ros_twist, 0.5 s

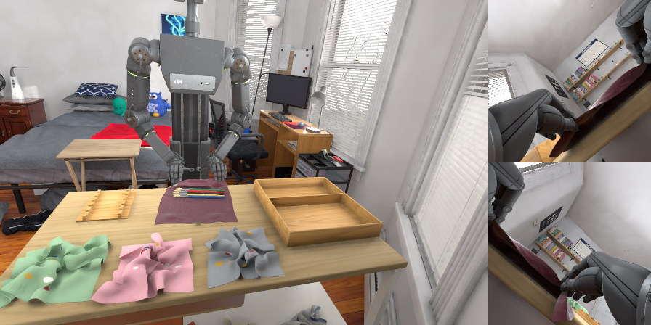R 316 -68 26, 89 0 -46, 46 0 89, 0, tips 15 40 104, 19 49 107, 3 35 103, -11 38 102, -23 40 92. L 315 94 27, 89 1 -46, -46 0 -89, 0, tips 13 -38 105, 19 -44 106, 3 -40 106, -11 -39 102, -24 -40 92. Base. Camera 1273 -71 499, -89 26 -37, 25 96 8

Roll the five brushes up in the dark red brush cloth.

right_twist: {linear: {x: 0.044, y: 0.000, z: 0.033}, angular: {x: 0.00, y: 0.35, z: 0.00}}
right_gripper: {position: 0.000}
right_thumb: {thumb_x: 0.000, thumb_y: 0.000, thumb_z: 0.000}
right_index: {index_x: 0.000, index_y: 0.000, index_z: 0.000}
right_middle: {middle_x: 0.000, middle_y: 0.000, middle_z: 0.000}
right_ring: {ring_x: 0.000, ring_y: 0.000, ring_z: 0.000}
right_little: {little_x: 0.000, little_y: 0.000, little_z: 0.000}
left_twist: {linear: {x: 0.046, y: 0.000, z: 0.033}, angular: {x: 0.00, y: 0.36, z: 0.00}}
left_gripper: {position: 0.000}
left_thumb: {thumb_x: 0.000, thumb_y: 0.000, thumb_z: 0.000}
left_index: {index_x: 0.000, index_y: 0.000, index_z: 0.000}
left_middle: {middle_x: 0.000, middle_y: 0.000, middle_z: 0.000}
left_ring: {ring_x: 0.000, ring_y: 0.000, ring_z: 0.000}
left_little: {little_x: 0.000, little_y: 0.000, little_z: 0.000}
cmd_vel: {linear: {x: 0.000, y: 0.000}, angular: {z: 0.000}}
